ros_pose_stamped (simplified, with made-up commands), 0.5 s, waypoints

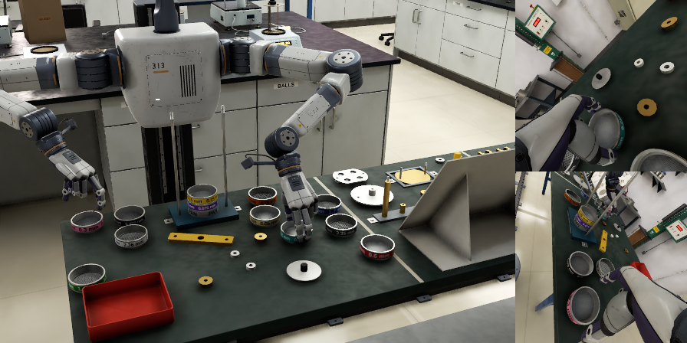R 363 -305 80, 7 -6 -100, 65 76 0, 94, tips 15 -9 124, 23 98 127, 6 103 125, -10 40 66, -22 39 59. L 593 196 25, -1 9 -100, -100 0 1, 74, tips 15 -4 125, 24 -93 126, 6 -92 125, -10 -40 62, -21 -40 56. Base. Camera 1772 -300 800, -85 29 -43, 32 95 -1
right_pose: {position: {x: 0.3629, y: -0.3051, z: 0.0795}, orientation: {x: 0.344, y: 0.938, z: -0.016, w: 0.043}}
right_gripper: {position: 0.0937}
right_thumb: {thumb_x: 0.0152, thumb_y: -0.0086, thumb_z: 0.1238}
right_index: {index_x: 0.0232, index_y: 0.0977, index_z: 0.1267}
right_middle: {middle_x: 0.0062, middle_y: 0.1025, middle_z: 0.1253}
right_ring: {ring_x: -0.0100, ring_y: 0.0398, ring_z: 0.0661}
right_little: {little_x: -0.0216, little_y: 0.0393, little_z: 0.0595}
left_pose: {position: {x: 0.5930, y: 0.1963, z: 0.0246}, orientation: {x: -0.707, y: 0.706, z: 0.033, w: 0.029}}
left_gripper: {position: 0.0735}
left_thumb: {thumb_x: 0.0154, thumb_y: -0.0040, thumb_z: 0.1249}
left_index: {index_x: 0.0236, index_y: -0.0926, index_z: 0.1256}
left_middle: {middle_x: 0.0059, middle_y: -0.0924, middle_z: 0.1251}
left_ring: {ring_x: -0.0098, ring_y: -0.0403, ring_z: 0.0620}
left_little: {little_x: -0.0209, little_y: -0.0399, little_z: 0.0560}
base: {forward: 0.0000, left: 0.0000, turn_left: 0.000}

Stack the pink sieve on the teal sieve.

right_pose: {position: {x: 0.3628, y: -0.3052, z: 0.0796}, orientation: {x: 0.344, y: 0.938, z: -0.016, w: 0.043}}
right_gripper: {position: 0.0938}
right_thumb: {thumb_x: 0.0152, thumb_y: -0.0089, thumb_z: 0.1239}
right_index: {index_x: 0.0234, index_y: 0.1015, index_z: 0.1254}
right_middle: {middle_x: 0.0061, middle_y: 0.1032, middle_z: 0.1252}
right_ring: {ring_x: -0.0101, ring_y: 0.0398, ring_z: 0.0661}
right_little: {little_x: -0.0214, little_y: 0.0393, little_z: 0.0595}
left_pose: {position: {x: 0.5892, y: 0.1887, z: 0.0895}, orientation: {x: -0.707, y: 0.706, z: 0.033, w: 0.029}}
left_gripper: {position: 0.0589}
left_thumb: {thumb_x: 0.0163, thumb_y: -0.0248, thumb_z: 0.1238}
left_index: {index_x: 0.0226, index_y: -0.0818, index_z: 0.1262}
left_middle: {middle_x: 0.0060, middle_y: -0.0802, middle_z: 0.1242}
left_ring: {ring_x: -0.0098, ring_y: -0.0407, ring_z: 0.0577}
left_little: {little_x: -0.0210, little_y: -0.0405, little_z: 0.0529}
base: {forward: 0.0000, left: 0.0001, turn_left: 0.000}
